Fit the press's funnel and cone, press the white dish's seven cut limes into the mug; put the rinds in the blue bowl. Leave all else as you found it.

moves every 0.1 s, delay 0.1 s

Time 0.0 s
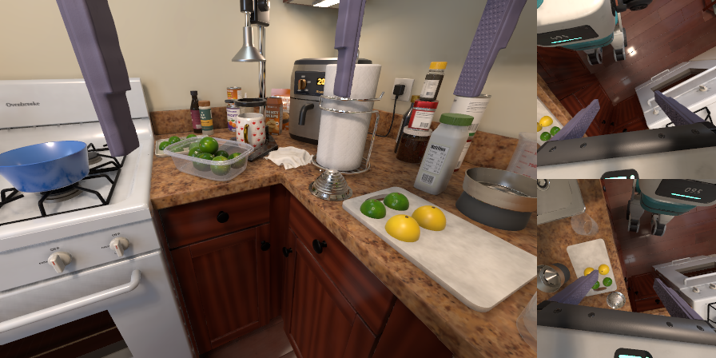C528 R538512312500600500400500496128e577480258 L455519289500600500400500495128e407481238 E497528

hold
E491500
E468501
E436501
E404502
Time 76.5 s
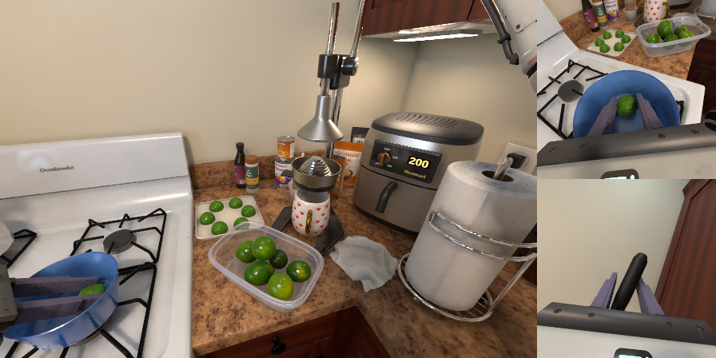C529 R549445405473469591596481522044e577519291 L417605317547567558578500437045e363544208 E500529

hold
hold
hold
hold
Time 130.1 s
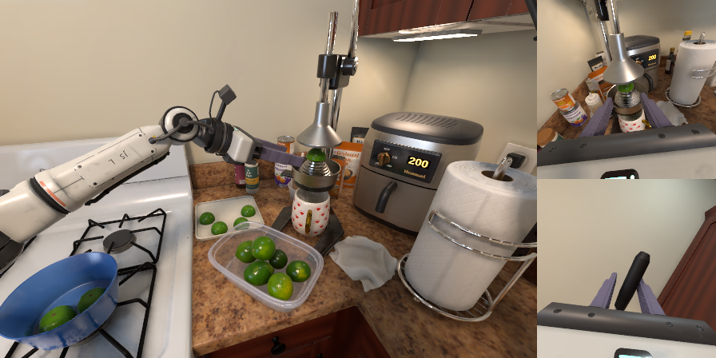C529 R534447384466477591588457522045e586523290 L516557375582539542545500411064e412552292 E500529

R469523461502499481500
R470527464502499481500
R472530466503498481500
R474533470503498481500
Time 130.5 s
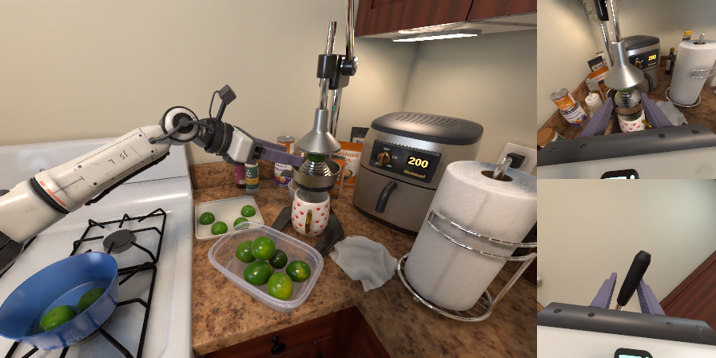C529 R523457367460483590573434519045e593526288 L516557375582539542545500411064e412552293 E500529

R476535473503498481500
R479537476503498481500
R481538478504497482500
R483539481504497482500
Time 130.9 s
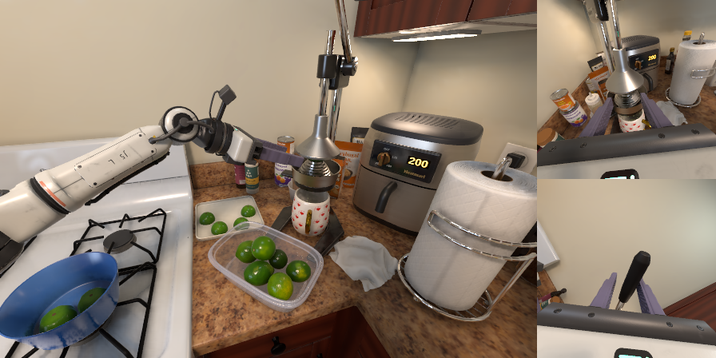C529 R514473353454489588550415515045e601530285 L516557375582539542545500411064e412552293 E500529

R485540483504498481500
R487541486504498481500e514505492
R489542488505497482500
R492543490505497482500
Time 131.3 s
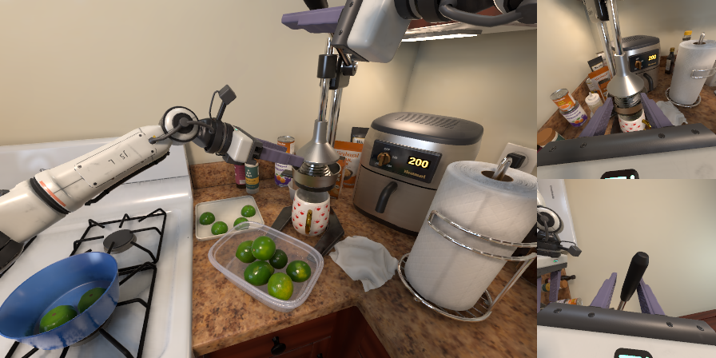C529 R509487347450494586528405510045e605532282 L516557375582539542545500411064e412552293 E500529

R494543492505497482500
R496541494505497483500
R497539496505497485500
R499534498504497487500
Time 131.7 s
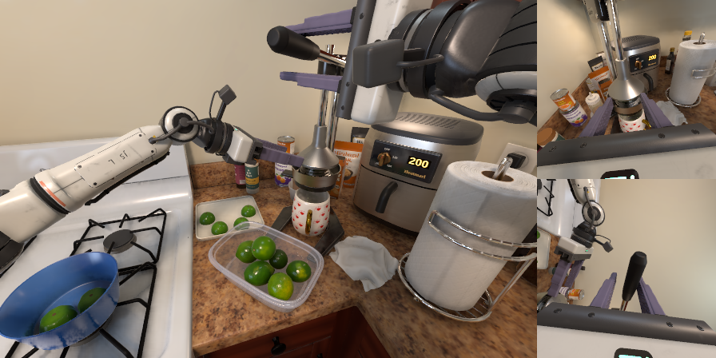C529 R508503343446498584504400501048e611537279 L516557375582539542545500411064e412552292 E500529

R499539499502497487500
R500538500502497488500
R500537501503497488500e510508491
R501535503503498488506
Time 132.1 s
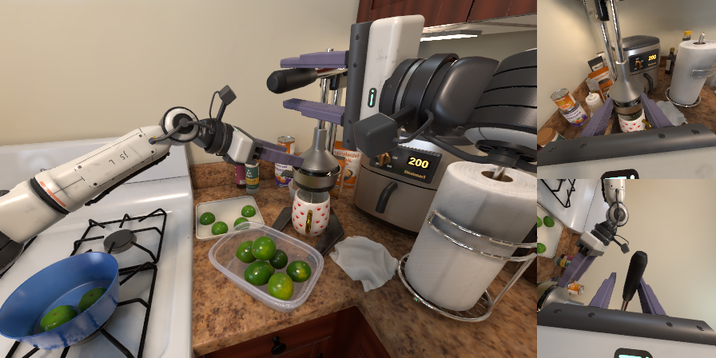C529 R508514343442502582488401494048e615541276 L516557375582539542545500411064e412552293 E500529

R501531503502498490500
R501531502499499492500
R500531502498499494490
R500531502497499495493
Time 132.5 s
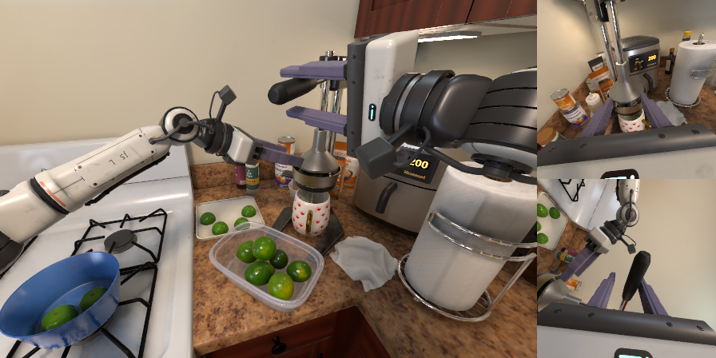C529 R509515344442502581480403487049e617541275 L516557375582539542545500411064e412552293 E500529

hold
hold
hold
hold
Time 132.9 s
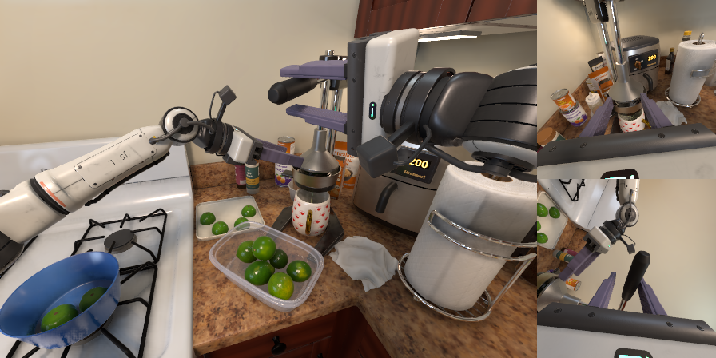C529 R509515344442502581480403488052e617541275 L516557375582539542545500411064e412552293 E500529

hold
hold
hold
hold
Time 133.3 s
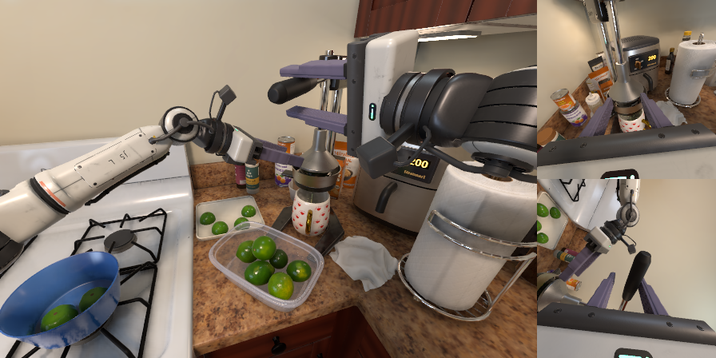C529 R509515344442502581480403488053e617541274 L516557375582539542545500411064e412552293 E500529

hold
hold
hold
hold
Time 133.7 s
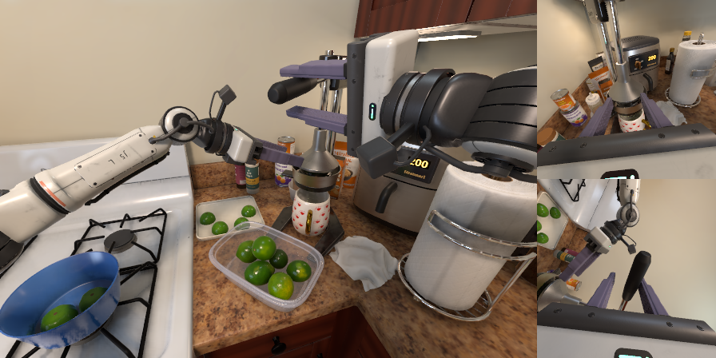C529 R509515344442502581480403488052e617541274 L516557375582539542545500411064e412552293 E500529

hold
R499521501495500501500
R498510499492501506500
R497495499492502510500
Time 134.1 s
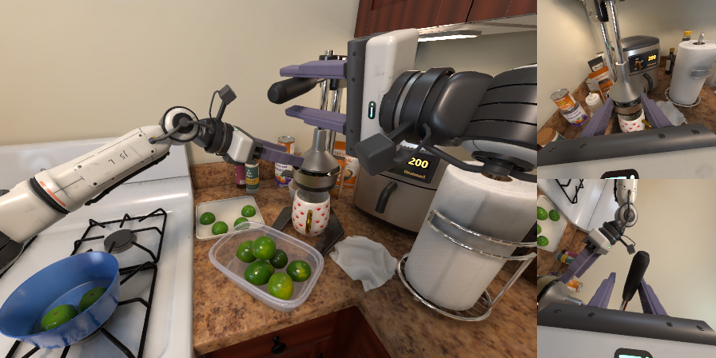C529 R508515344442503581484402491049e617541275 L516557375582539542545500411064e412552293 E500529

R497478500493503513500
R499463502494504515500e488485509
R500459505494504516500
R502459508494503517500
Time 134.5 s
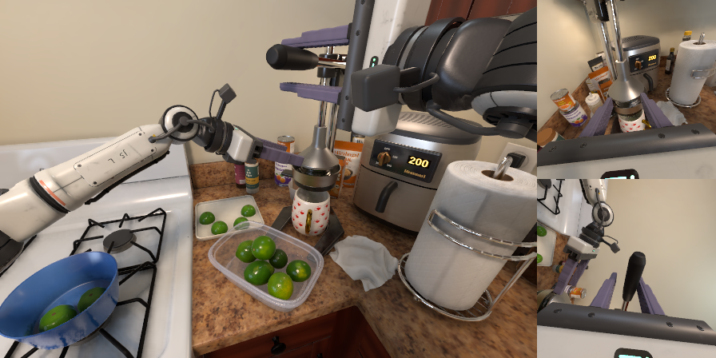C529 R508504343446500584504400503045e612537278 L516556375582539542545500411064e412552293 E500529

R503460510494502517500
R505461513494502517500
R507462515494503517500
R509463517494503517500
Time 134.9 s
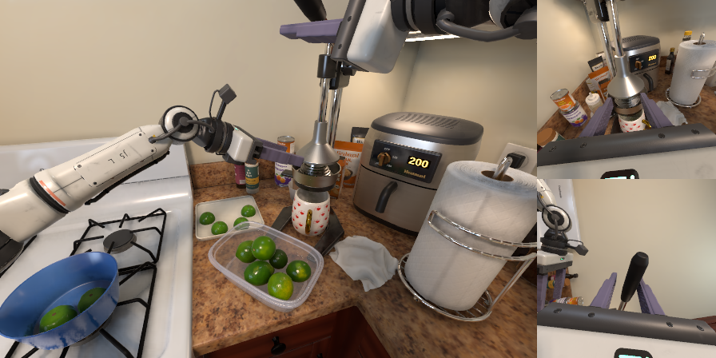C529 R509486348449495586530405511045e606533282 L516557375582539542545500411064e412552293 E500529

R510463519495502518500
R512464521495501518500
R514465523495501518500
R517466526496502518500
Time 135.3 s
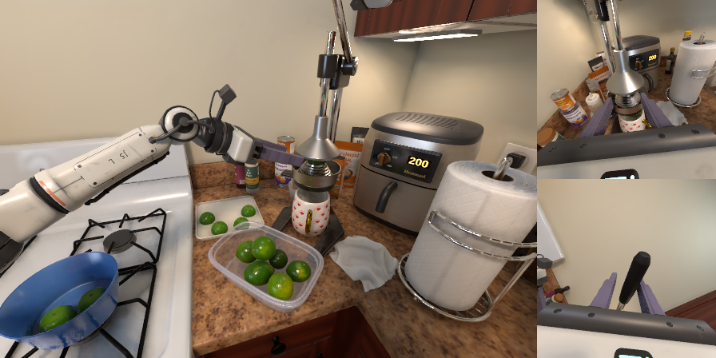C529 R514470356454490588553417518045e600529285 L516557375582539542545500411064e412552293 E500529

R519467529497502518500
R521469532497501519500
R523471534497501519500
R525474537497501519500
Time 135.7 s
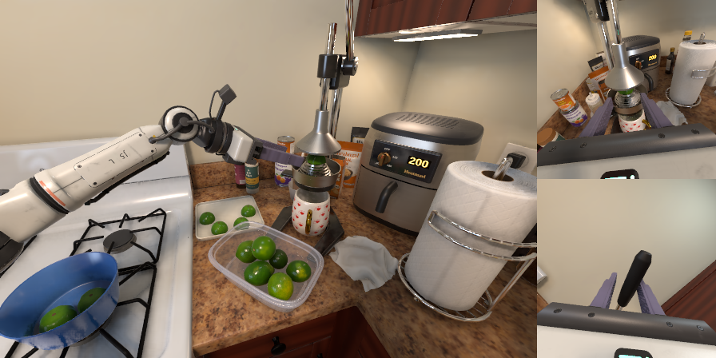C529 R523456369459483590574436522045e594526288 L516557375582539542545500411064e412552293 E500529

R527477540498501519500
R528481541499501518500
R529485542499501517500 L502501501
R529489542500501517500 L512502506
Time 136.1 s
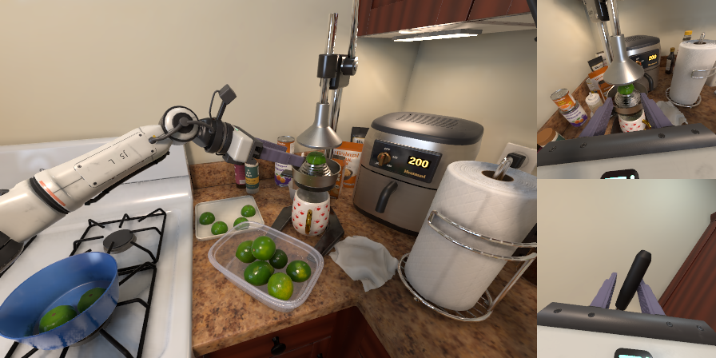C529 R535447387466477591588459523045e587524290 L516557375582539542545500411064e412552292 E500529

R529493541500500516500 L525504512
R525497535500500513500 L534506517
R519499525501501510500 L535507518
R510499513501501506500 L529505514
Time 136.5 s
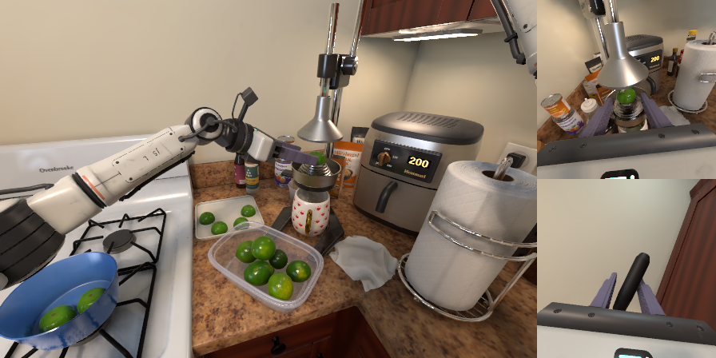C529 R547446403471471591595479523045e579520291 L527559380582539541545499411064e423551296 E500529

L521503511
L511501506
hold
L499500501
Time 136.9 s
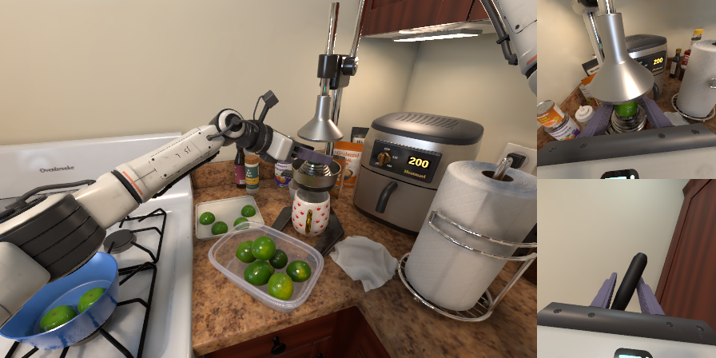C529 R548445405473469591596482523045e577519291 L535560384582539541545500411064e435551298 E500529

hold
hold
hold
hold
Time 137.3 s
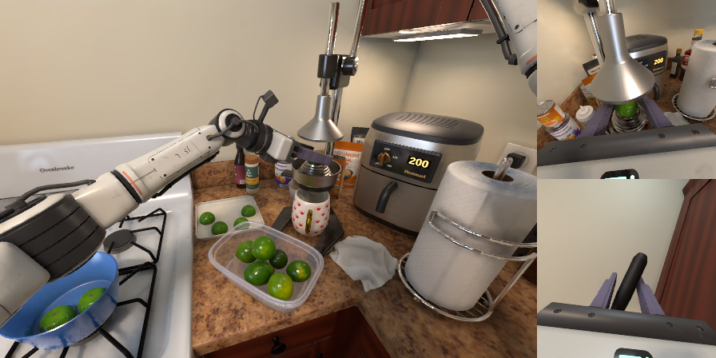C529 R548445405473469591596482522045e577519291 L535560384582539542545500411064e435551298 E500529

hold
hold
hold
hold
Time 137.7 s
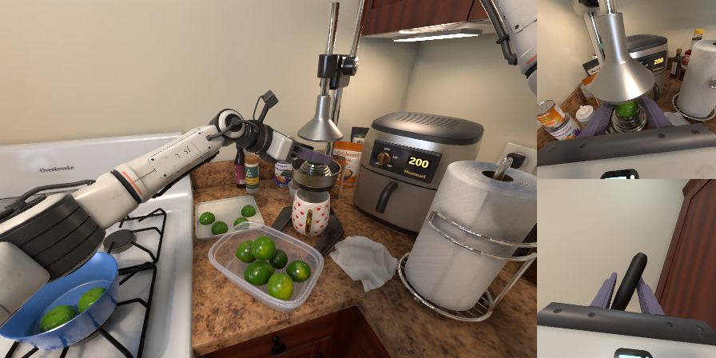C529 R548445405473469591596482522045e577519291 L535560384582539542545500411064e435551298 E500529

hold
hold
L500500500500500500497
hold
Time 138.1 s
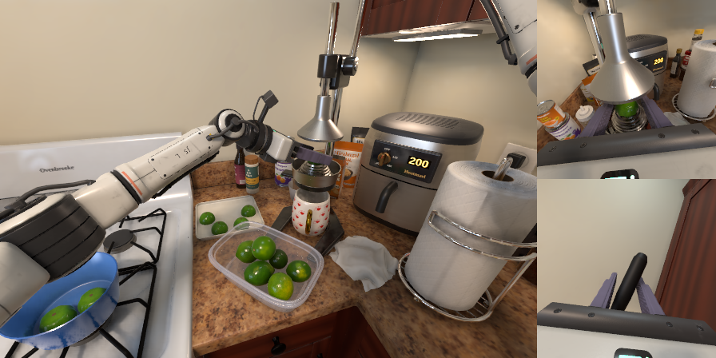C529 R548445405473469591596482523045e577519291 L535560384582539542545500411064e435551298 E500529

hold
hold
L500500500500500500497
hold
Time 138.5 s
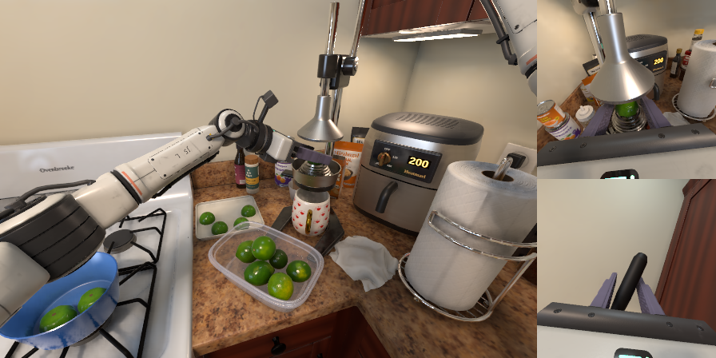C529 R548445405473469591596482523045e577519291 L535560384582539542545500411058e435551298 E500529

L500500500500500500497
hold
L500500500500500500497
hold
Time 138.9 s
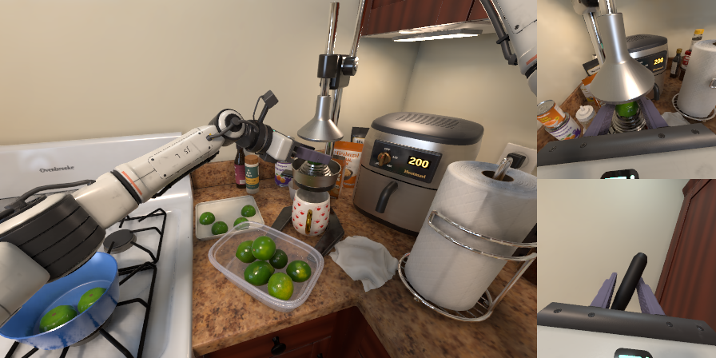C529 R548445405473469591596482523045e577519291 L535560384582539542545500411052e435551298 E500529

L500500500500500500497
hold
L500500500500500500497
hold
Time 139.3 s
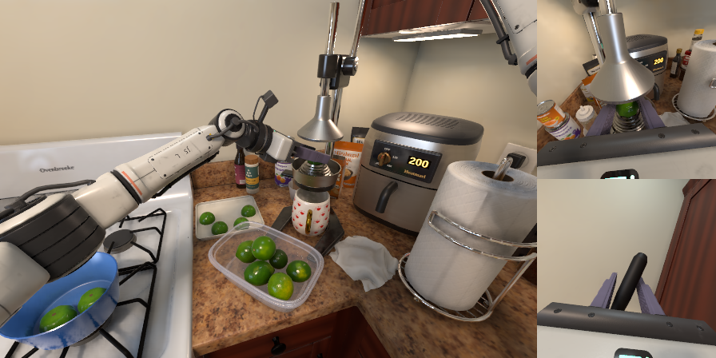C529 R548445405473469591596482523045e577519291 L535560384582539542545500411047e435551298 E500529

L500500500500500500497
hold
L497497498
L487490494
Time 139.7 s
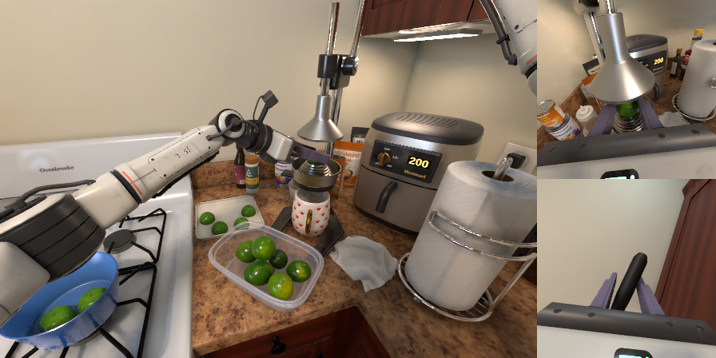C529 R548445405473469591596482523045e577519291 L535560384582539542545500411045e435551298 E500529

L475486488
L463491481
L456497477499500502500
L454502475496498505500
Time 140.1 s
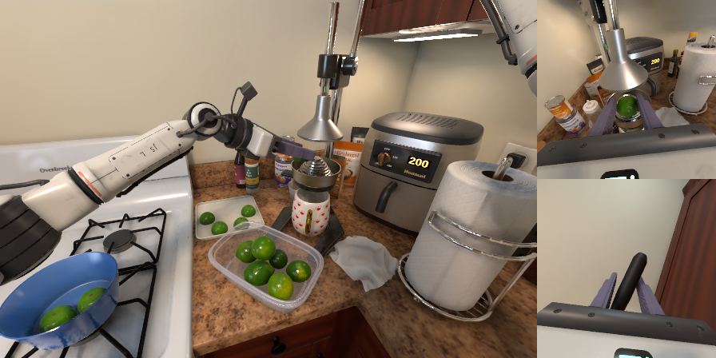C529 R548445405473469591596482523045e577519291 L520556377581540542546500411045e417550294 E500529

L454504474494496508500
L454509473492495510500
L454512472491495511500
L454513472491495511500
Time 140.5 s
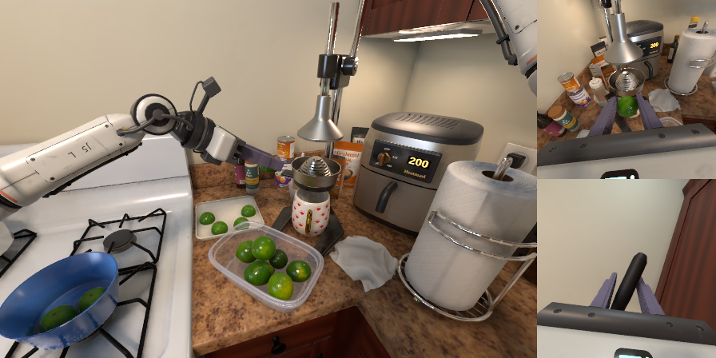C529 R548445405473469591596482523045e577519291 L502559367573553543552498415045e403546288 E500529

L455513471491495510500e471488479
L455514471491495510500e473489478
L455514471492496509500e474491476
L455514470492496509500e476494476
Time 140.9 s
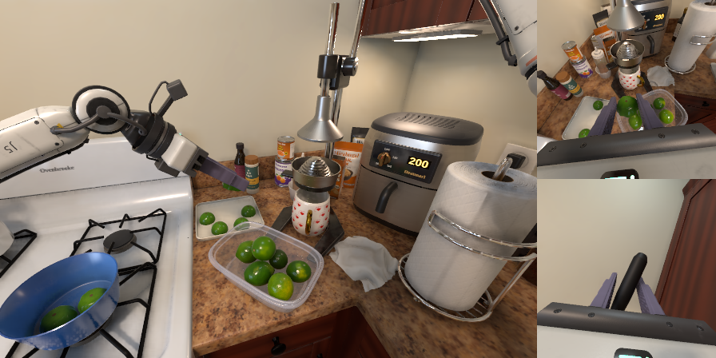C529 R549445405473469591596482523045e577519291 L482565354561568541559496420045e389541279 E500529

L455512470492496509500
L456511470493496508500
L456511470493496508500
L455511469493496508500
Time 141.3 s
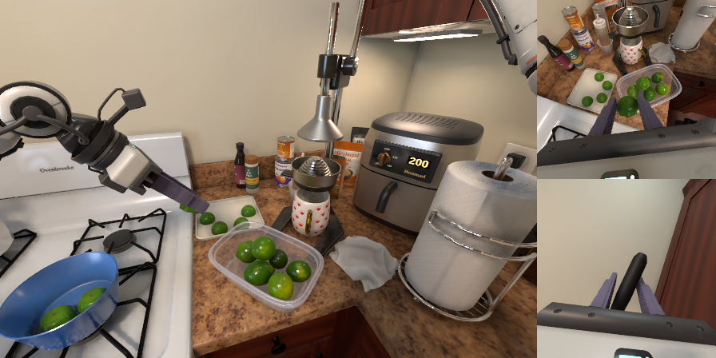C529 R548445405473469591596482523045e577519291 L462570341549579538565496424045e379540267 E500529

L455510469493496507500
L455509470493496507500
L456508470494497507500
L455507470494497507500
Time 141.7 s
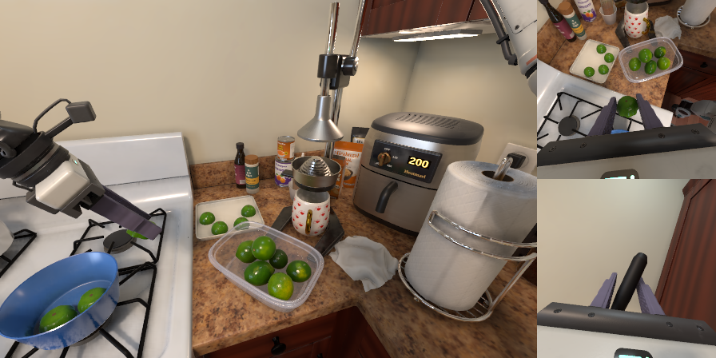C529 R548445405473469591596482523045e577519291 L442574327538587533570496429045e370541254 E500529

L455507470493496507500
L455508470493496508500
L457513471494496508500
L462521475494495509500
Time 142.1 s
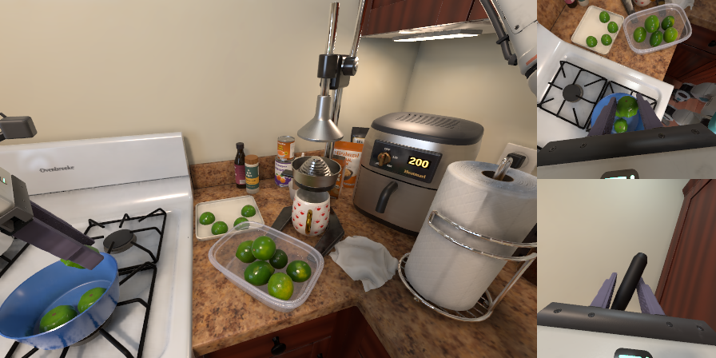C529 R548445405473469591596482523045e577519291 L423578314527593527575498434045e365543240 E500529

L472530482494496508500
L487537493496498504500
L497539501
L501532502
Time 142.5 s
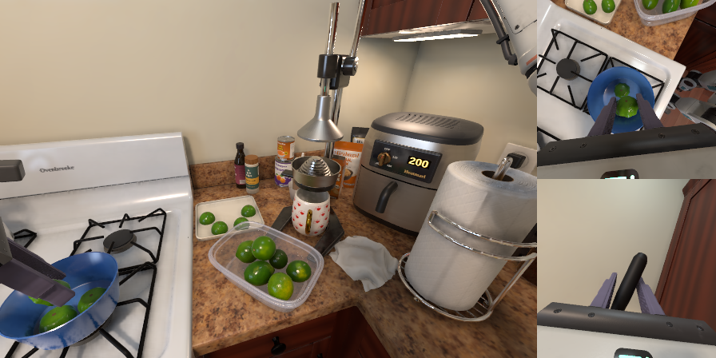C529 R548445405473469591596482523045e577519291 L413592308518596521578500437045e363545231 E500529

L501522501
L501510500
hold
hold
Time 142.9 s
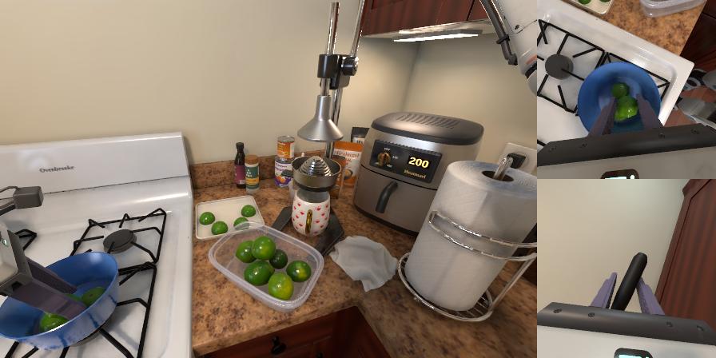C529 R548445405473469591596482522045e577519291 L413600308518596521578500437045e363546230 E500529

hold
hold
L500500500500500500510
hold
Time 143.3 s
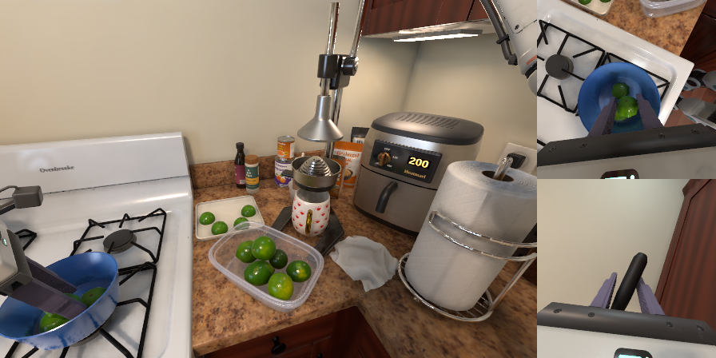C529 R548445405473469591596482523045e577519291 L413600308518596521578500437045e363546230 E500529

hold
hold
hold
hold
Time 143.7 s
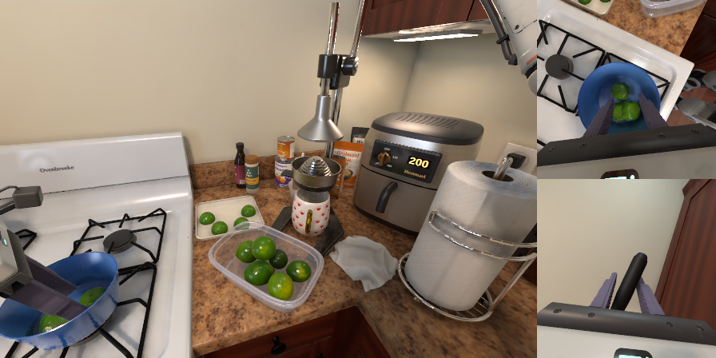C529 R548445405473469591596482523045e577519291 L413600308518596521578500437055e363546230 E500529

L500494500
L499480499
L501468502501500499500
L509464512504501497500
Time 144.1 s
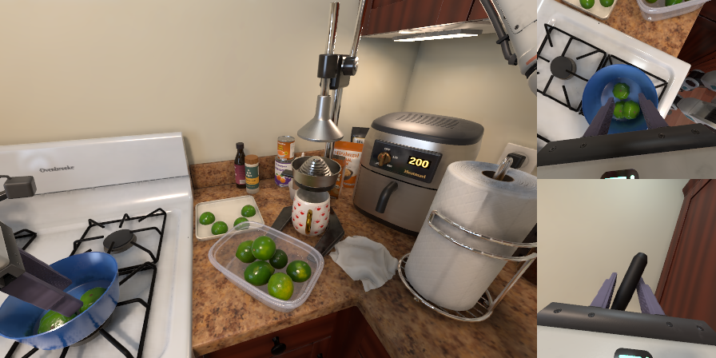C529 R548445405473469591596482523045e577519291 L413594308518596522578500437055e363546231 E500529

L518471525506503494500e504494518
L526486538507503493500e505495524
L531499545507503493500e507497529
L533506546507502493500
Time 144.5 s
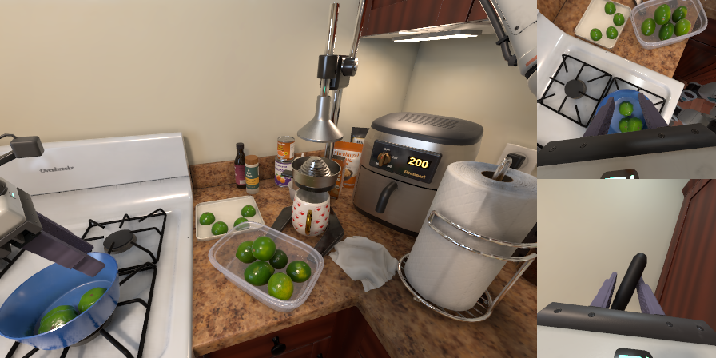C529 R549446405473469591596482522045e577519291 L424585324528591530575499434055e366544242 E500529

L532508546507502494500
L531510547508502494500
L532511547508501494500
L531512546507501493500
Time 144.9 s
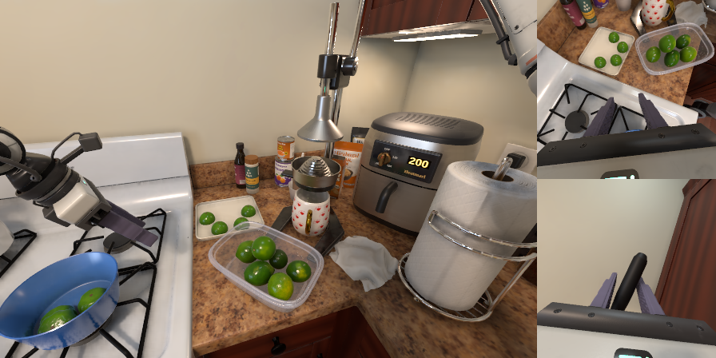C529 R548445405473469591596482522045e577519291 L436588341536585537573499432055e370545253 E500529

L531512545507501493500
L531513546508501493500e518508527
L531514545508501493500
L531515545509501493500
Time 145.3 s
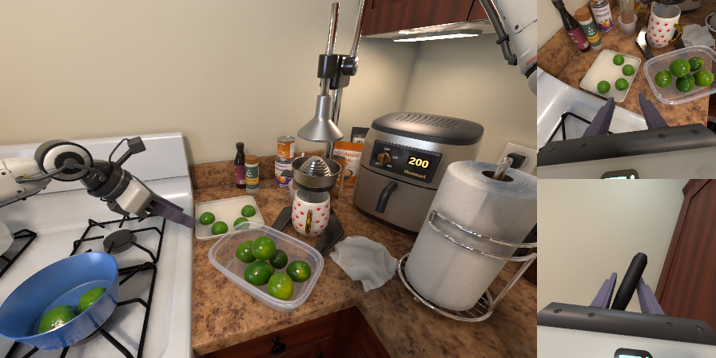C529 R548445405473469591596482522045e577519291 L450593361546577544572498430055e378548267 E500529

L532516544509501493500
L532517543509501493500
L532518542509501492500
L532520540510501491500
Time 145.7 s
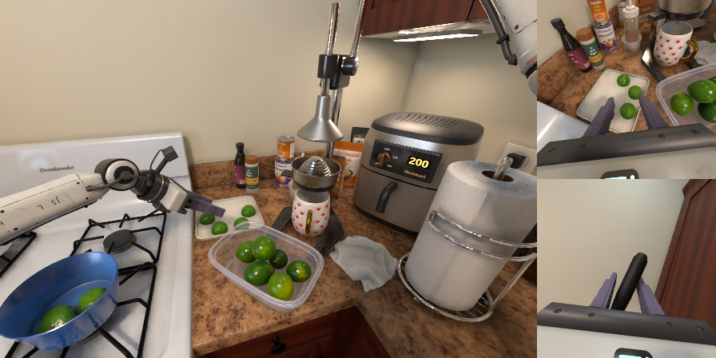C529 R548445405473469591596482522045e577519291 L464600380555566552570499428055e389555278 E500529

L530521536510501491500
L525519529509501493500
L517515520506500495500
L508508510
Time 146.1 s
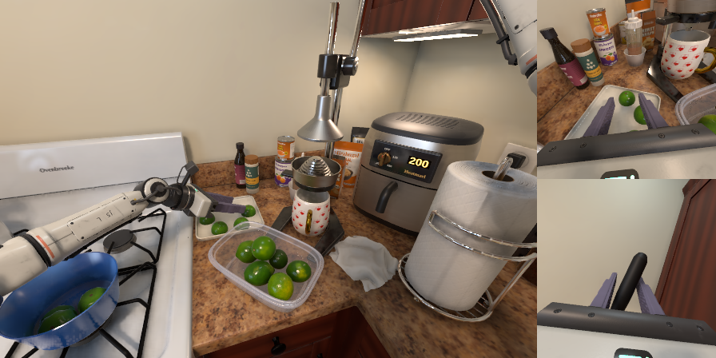C529 R548445405473469591596482522045e577519291 L477608394563552558568500426055e404567286 E500529

hold
L499500500501500500500
hold
hold
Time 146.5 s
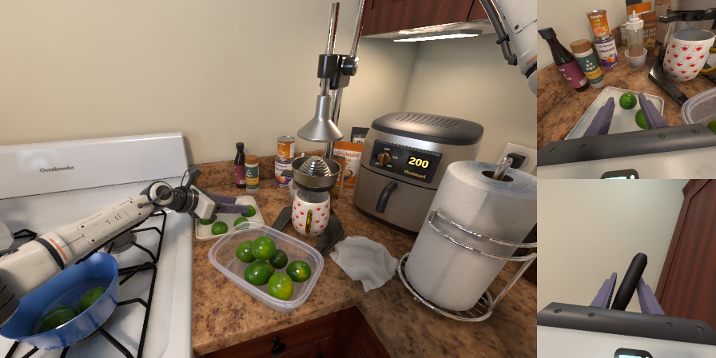C529 R548445405473469591596482523045e577519291 L478609396563550559568500427055e407570287 E500529

L505507503500500500505
L509514507
L511516510
L510514510
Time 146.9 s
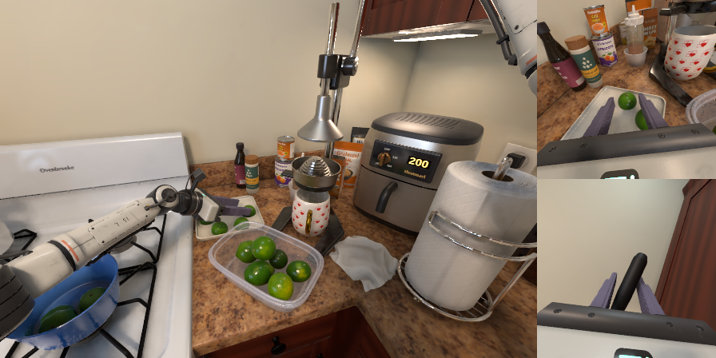C529 R548445405473469591596482522045e577519291 L480613398564550559568500427055e411571288 E500529

L508511508
L507508507
hold
L501502502
